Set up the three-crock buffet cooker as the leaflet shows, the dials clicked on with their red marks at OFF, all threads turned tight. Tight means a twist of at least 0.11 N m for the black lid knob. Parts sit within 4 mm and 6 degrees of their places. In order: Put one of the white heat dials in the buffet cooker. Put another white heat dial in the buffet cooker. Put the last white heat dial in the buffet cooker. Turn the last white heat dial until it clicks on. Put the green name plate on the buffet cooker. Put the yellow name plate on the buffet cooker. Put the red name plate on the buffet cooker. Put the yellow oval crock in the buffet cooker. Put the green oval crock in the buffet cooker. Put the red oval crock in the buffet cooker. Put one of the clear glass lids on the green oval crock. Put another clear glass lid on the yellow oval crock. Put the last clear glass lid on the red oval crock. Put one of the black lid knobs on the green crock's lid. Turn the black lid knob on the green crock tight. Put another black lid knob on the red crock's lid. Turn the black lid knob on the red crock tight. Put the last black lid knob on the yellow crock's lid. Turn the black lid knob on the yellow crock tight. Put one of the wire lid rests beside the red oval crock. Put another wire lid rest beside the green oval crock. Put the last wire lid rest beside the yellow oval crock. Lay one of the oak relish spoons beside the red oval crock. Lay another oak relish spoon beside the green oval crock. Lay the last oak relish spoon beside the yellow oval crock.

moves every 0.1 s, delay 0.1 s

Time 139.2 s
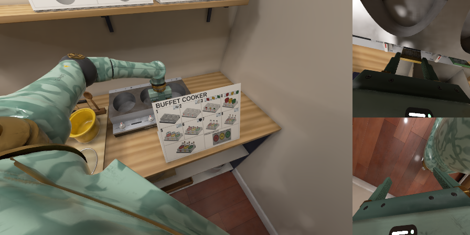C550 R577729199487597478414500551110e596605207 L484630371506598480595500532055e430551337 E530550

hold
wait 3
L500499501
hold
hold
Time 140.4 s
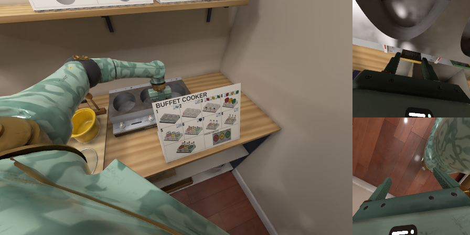C550 R577729199487597478414500551110e596605207 L484631372507596472594502533055e435553338 E530550

L500503501
L500501502
L500501502503500501500
L500502500506500501500
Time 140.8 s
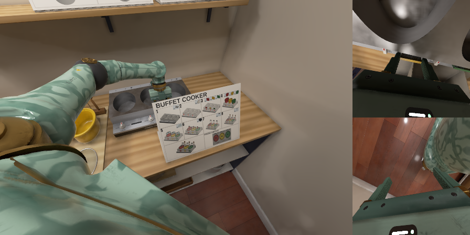C550 R577729200487597478414500551110e596605207 L484633373507595470595503532055e436554338 E530550

L500501498507500501500
L500501498507500501500
L500501498504500500500
hold
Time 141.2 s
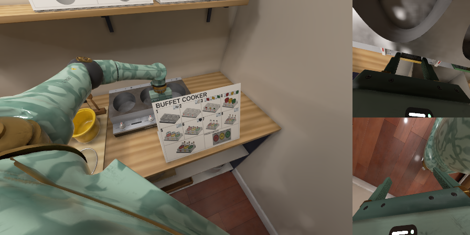C550 R577729200487597478414500551110e596605207 L485634372506598479595501532055e432553337 E530550

hold
hold
L500503500
L500506500
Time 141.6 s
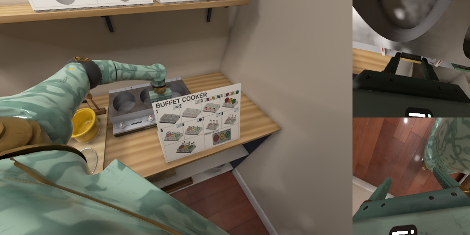C550 R577729200487597478414500551110e596605207 L484634372506598479595501533055e432553337 E530550

hold
hold
hold
L500500499500500500515
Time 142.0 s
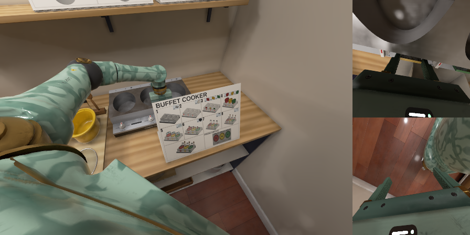C550 R577729199487597478414500551110e596605207 L485635372506598479595501533055e433554337 E530550

hold
hold
hold
L499494500
L499483500
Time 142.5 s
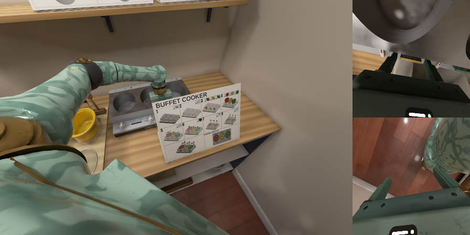C550 R577729199487597478414500551110e596605207 L484635372506598479595501533070e432554337 E530550

L493475499502503500500
L483472498504509500500
L475474497505513500500
L471479497505514500500
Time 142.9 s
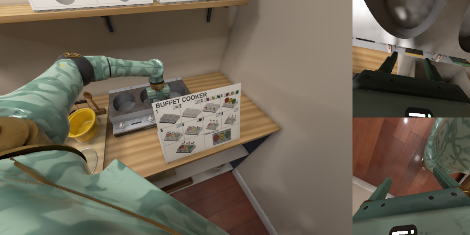C550 R577729199487597478414500551110e596605207 L479625371505598483597499524070e423548335 E530550

L474484497504513500500
L479488498503511501500
L487492499502508501500
L494497499
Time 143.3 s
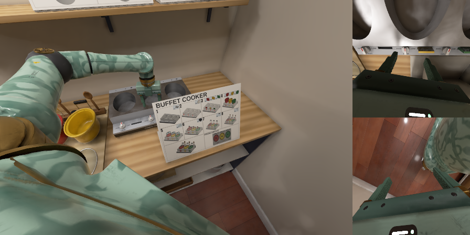C550 R577729200487597478414500551110e596605207 L469618370502599489600499507070e414545332 E530550

hold
hold
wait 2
B500500501
B496499507
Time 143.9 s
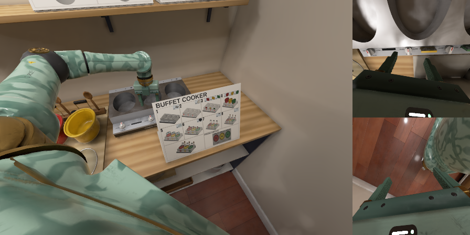C550 R577729199487597478414500551110e596605207 L469618370502599489600499505070e414545332 E530550

B489496520
B480493535
B473491548
B468488559
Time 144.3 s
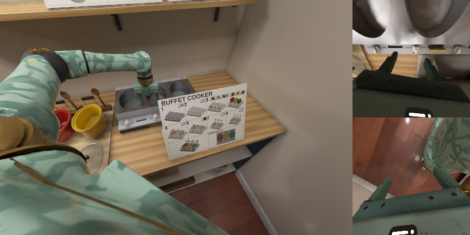C550 R576729199487597478414500551110e595605207 L468618370501599489600499505070e411545328 E530550

B464486566
B461485571
B460485573
B461485571
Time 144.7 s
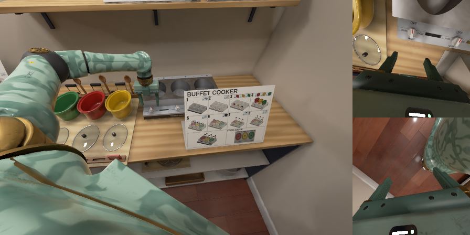C550 R577729199487597478414500551110e596605207 L469618370502599489600499505070e411545327 E530550

B463486567
B467488560
B473490548
L501500501500500500500 B480493536
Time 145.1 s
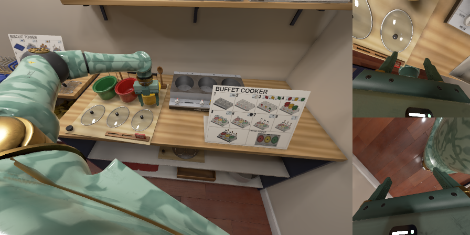C550 R577729200487597478414500551110e596605208 L469618370502599489600499505070e412545329 E530550

L501500501 B488496521
hold
hold
hold
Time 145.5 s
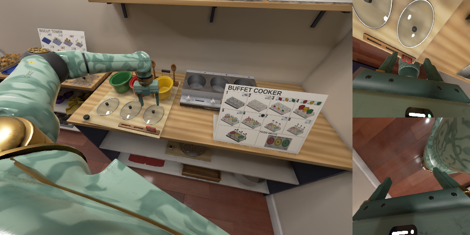C550 R577729200487597478414500551110e596605207 L469618370502599489600499505070e414545332 E530550

hold
hold
L500507490501504500500
L500516481503508500500
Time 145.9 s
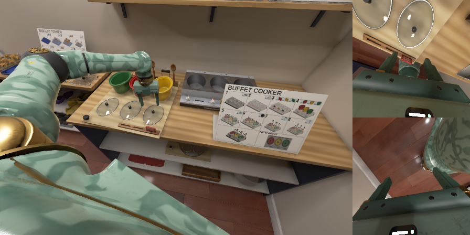C550 R577729200487597478414500551110e596605207 L469618370502599489600499504070e413545331 E530550

L498524471505511500500
L498527466505513500500
L499527466505513500500
L499522472504512500500
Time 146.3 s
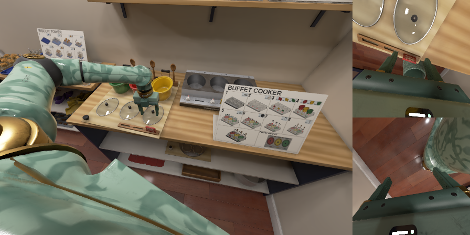C550 R577729200487597478414500551110e596605207 L468629357500600496599499487070e408549328 E530550

L499516479503508500500
L499510486502505499500
L500504493
L500501499500501500500
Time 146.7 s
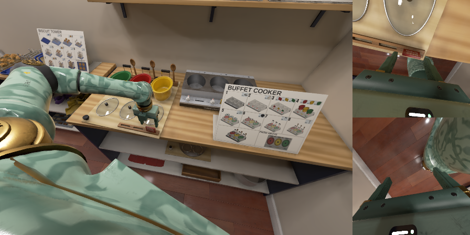C550 R577729200487597478414500551110e596605207 L468635349500600500597500476070e406550326 E530550

L500500500
hold
hold
hold
hold
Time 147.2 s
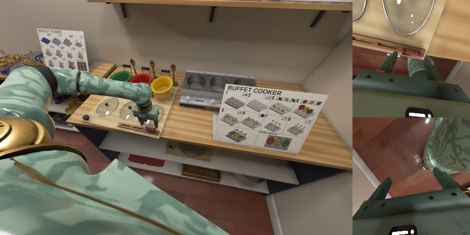C550 R577729199487597478414500551110e596605207 L468636349500600500597500476070e406551326 E530550

L500500500
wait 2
L500506499
L500513499499500499500
L500518499
L500519499
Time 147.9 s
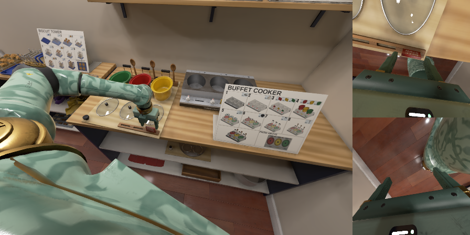C550 R577729200487597478414500551110e596605207 L468639349501600499597499476070e407553327 E530550

L500516499
L500510500
L500505499
hold
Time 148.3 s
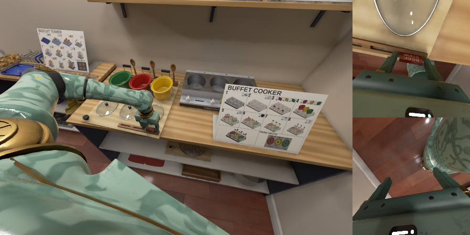C550 R577729199487597478414500551110e596605207 L468646349501600499597499476070e409555327 E530550

hold
hold
L500500500500500500460
L500500500500500500460
L500500500500500500460
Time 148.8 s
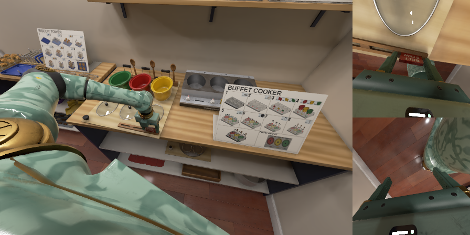C550 R577729199487597478414500551110e596605207 L468646349501600499597499476057e409555327 E530550

L500499500500500500490
L500499500500500500490
L500499500500500500490
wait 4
L500488500
L500478501
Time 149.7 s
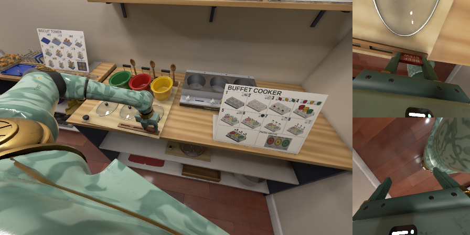C550 R577729199487597478414500551110e596605207 L468645349501600499597499476055e408554327 E530550

L501477507
L503482515
L504482524
L505478529
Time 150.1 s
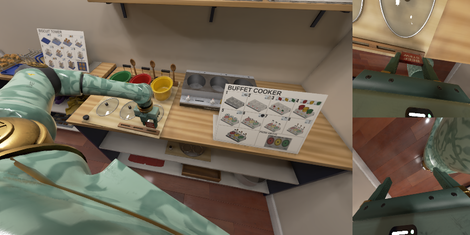C550 R577729200487597478414500551110e596605207 L469636353501600499597499476055e408551328 E530550

L505479526
L504485519
L502491511
hold
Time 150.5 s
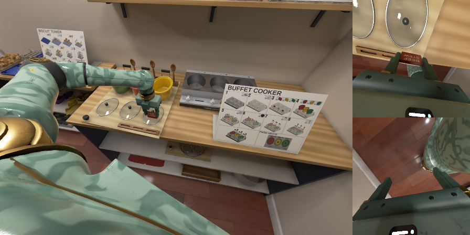C550 R577729199487597478414500551110e596605207 L471629363501600499597499476055e411549330 E530550

hold
hold
hold
hold
B502498500
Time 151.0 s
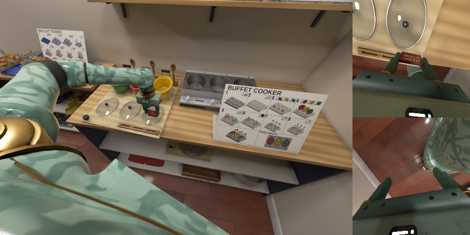C550 R577729199487597478414500551110e596605207 L471628364501600499597499476055e411549330 E530550

B505496500
B509494500
B514491500
B518488500
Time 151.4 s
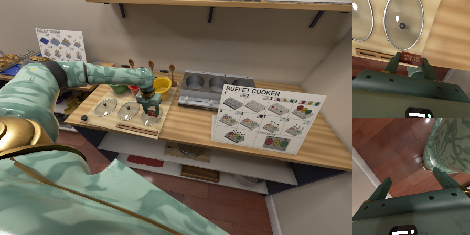C550 R577729200487597478414500551110e596605207 L471628364501600499597499476055e411549330 E530550

B521485499
B523484499
B526482499
B529480499
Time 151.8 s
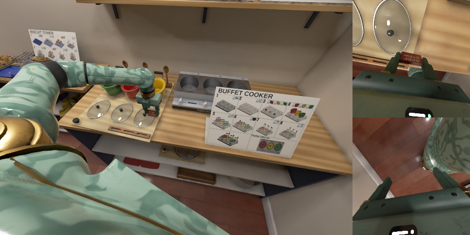C550 R577729200487597478414500551110e596605207 L471628364501600499597499476055e411549330 E530550

B531479499
B532478499
B533477499
B533478499
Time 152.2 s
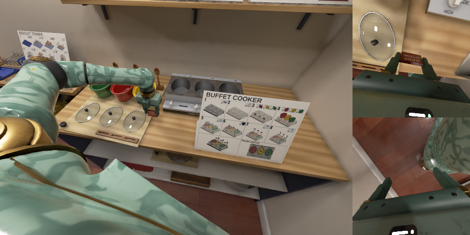C550 R577729199487597478414500551110e596605207 L471628364501600499597499476055e411549330 E530550

B533478499
B533478499
B531479499
B529480499
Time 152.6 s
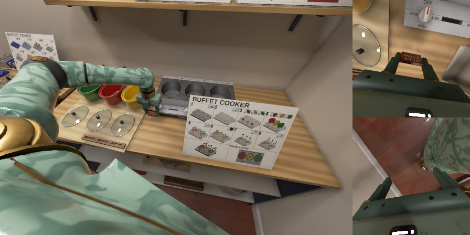C550 R577729199487597478414500551110e595605207 L471628364501600499597499476055e411549329 E530550

B527481499
B525483499
B522485499
B518487500
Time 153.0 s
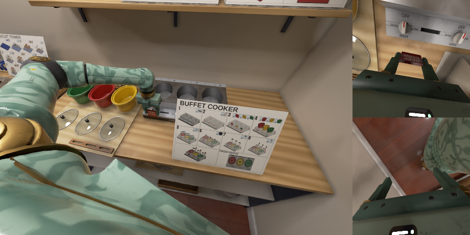C550 R577729199487597478414500551110e595605207 L470628364501600499597499476055e411549329 E530550

B514490500
B511493500
B506496500
hold
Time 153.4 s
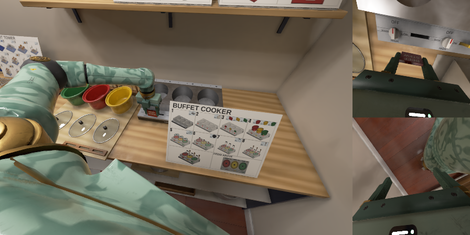C550 R576729199487597478414500551110e595605207 L470628364501600499597499476055e411549329 E530550

hold
hold
hold
L501500502
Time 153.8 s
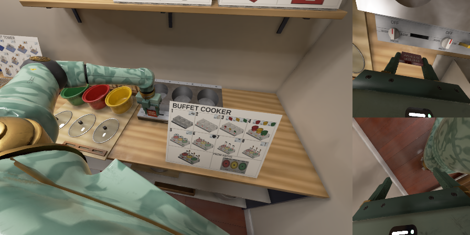C550 R577729199487597478414500551110e596605207 L471628364501600499597499476055e411549330 E530550

L505501508500499500500
L509502515500497500500
L512502520501496501500
L513503521501497501500
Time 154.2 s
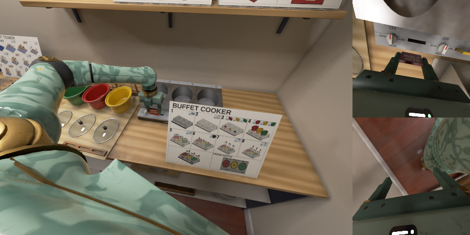C550 R577729199487597478414500551110e596605207 L474629369501600499598499479055e417551332 E530550

L510502517501497501500
L506501511
L503499505
hold
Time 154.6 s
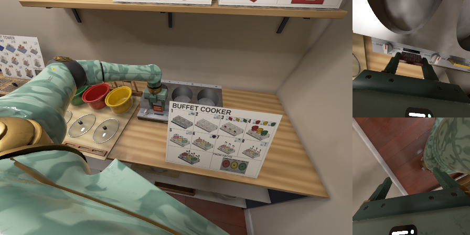C550 R577729199487597478414500551110e596605207 L477630375500600500598500482055e422552334 E530550

hold
hold
L500500500
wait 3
L498508498494500501500
L498516497489500502500
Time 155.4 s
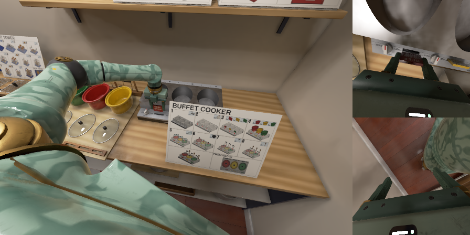C550 R577729200487597478414500551110e596605207 L477630375500600499598500482055e424553335 E530550

L499515499490500503500
L500509500494500503500
L500504500497500502500
L500502500
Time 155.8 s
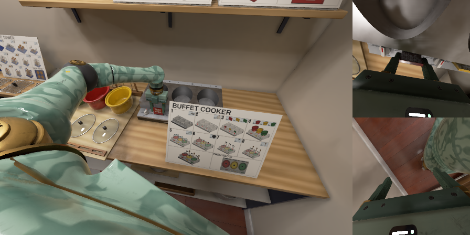C550 R577729199487597478414500551110e596605207 L477636374496599486598502482055e430556336 E530550

L501501501
L502500502
L502500502
L502500502501500499500
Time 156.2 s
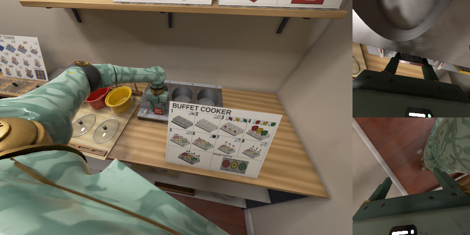C550 R577729199487597478414500551110e596605207 L478637375495599485598502482055e431556336 E530550

L501500500505500498500
L500501499509499496500
L499502498508499496500
L498502498506500497500
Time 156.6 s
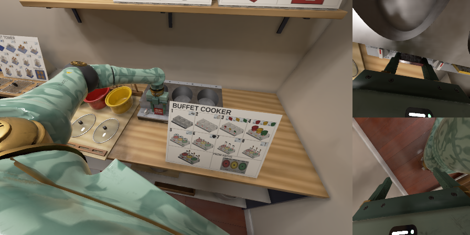C550 R577729200487597478414500551110e596605207 L478637375499600494598500483055e426556335 E530550

L499501498503500498500
hold
hold
hold
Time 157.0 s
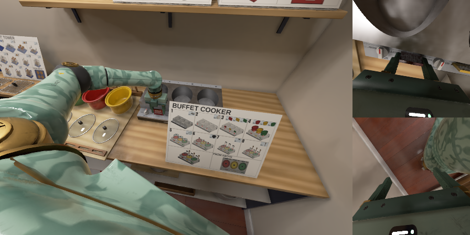C550 R577729200487597478414500551110e596605207 L477638374501600498598498483055e424556334 E530550

L500504500
L500507500
hold
hold
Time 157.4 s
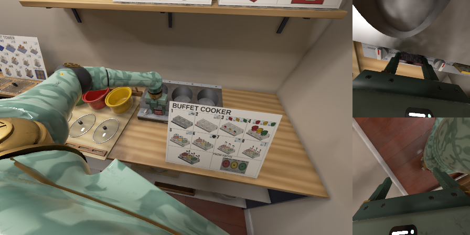C550 R577729199487597478414500551110e596605207 L477640374501600498598498483055e424557334 E530550

hold
L499500499500500500515
hold
hold
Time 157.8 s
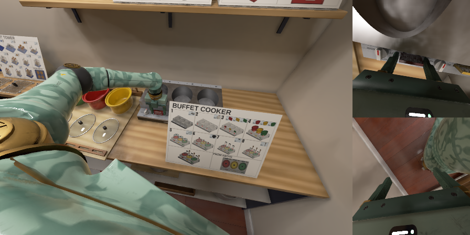C550 R577729199487597478414500551110e596605207 L477640374501600498598498483070e424557334 E530550

hold
L500493500
L500483500
L495474502501500500500
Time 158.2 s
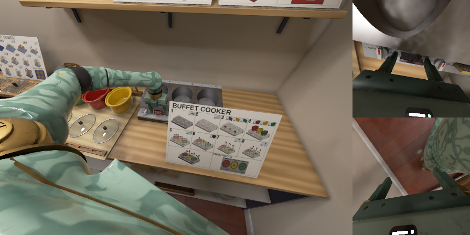C550 R577729199487597478414500551110e596605207 L477636374501600498598498483070e423555334 E530550

L485470506503501500500
L472473512505501499500
L461481516506501499500
L456488518507501499500
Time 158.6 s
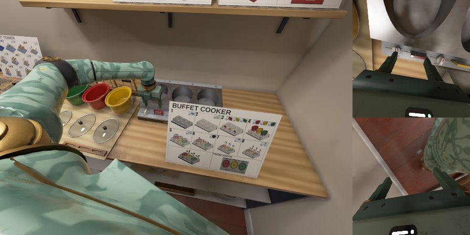C550 R577729200487597478414500551110e596605207 L466626379503600505598498481070e413550331 E530550

L453492519508501499500
L453493519509501499500
L453493519509501499500
L453493519508501499500
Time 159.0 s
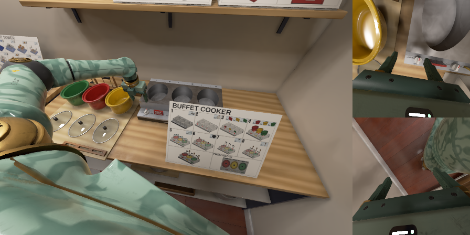C550 R577729199487597478414500551110e596605207 L446623388505598517598499480070e401548323 E530550

L454492519508501499500
L453493519509501498500
L453494519509501498500
L457497517508500499500
